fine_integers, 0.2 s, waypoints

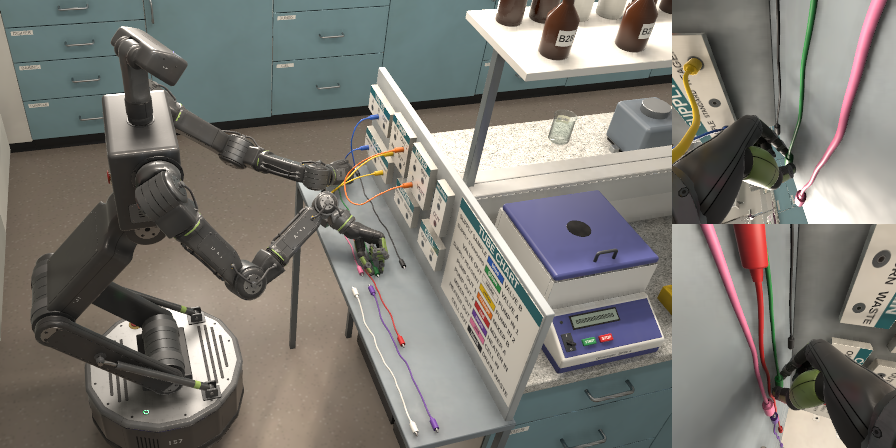R 579 -304 13, 3 -80 -60, 100 2 2, 3, tips 15 34 125, 16 60 127, 6 43 74, -10 41 66, -22 39 59. L 588 106 13, 3 80 -60, -100 3 -1, 4, tips 15 -32 124, 16 -60 126, 7 -44 74, -10 -40 66, -21 -39 60. Base. Camera -15 -1573 1373, 26 71 -66, 96 -29 7
57922,-30428,1265,16440,16684,-8027,262,1510,3413,12536,1559,6004,12656,614,4345,7449,-987,4070,6572,-2165,3912,5921,58775,10640,1268,-16363,16812,8090,437,1494,-3245,12436,1553,-5967,12589,676,-4396,7422,-1018,-4036,6639,-2117,-3880,5987,0,0,0

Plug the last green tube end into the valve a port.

57917,-30423,1255,16442,16682,-8035,0,1609,4360,12183,1718,5003,12296,614,4345,7249,-999,4063,6508,-2104,3912,5772,58843,10725,1248,-16230,16917,8005,0,1492,-3590,12431,1572,-5460,12579,654,-4314,7445,-1031,-4016,6548,-2086,-3872,5993,1,-79,-2
